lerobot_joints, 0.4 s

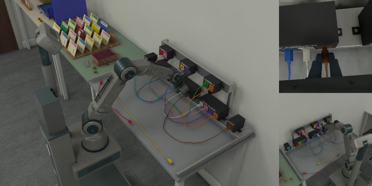R joints 22 28 20 97 -11 28 1, 681 -63 69, 49 1 -87, 1 -100 0, 14. Torso joints 330. Base. Camera -366 -1210 1279, 41 67 -62, 84 -54 -2
{"j1.pos": 21.9, "j2.pos": 27.5, "j3.pos": 19.6, "j4.pos": 97.1, "j5.pos": -11.2, "j6.pos": 27.6, "j7.pos": 1.0, "grip.pos": 13, "t1.pos": 330.1, "forward.pos": 0.0, "left.pos": 0.0, "turn_left.pos": 0.0}

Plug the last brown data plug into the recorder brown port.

{"j1.pos": 21.2, "j2.pos": 29.1, "j3.pos": 19.2, "j4.pos": 94.9, "j5.pos": -11.6, "j6.pos": 28.2, "j7.pos": 1.2, "grip.pos": 0, "t1.pos": 330.0, "forward.pos": -0.4, "left.pos": 0.0, "turn_left.pos": 0.0}
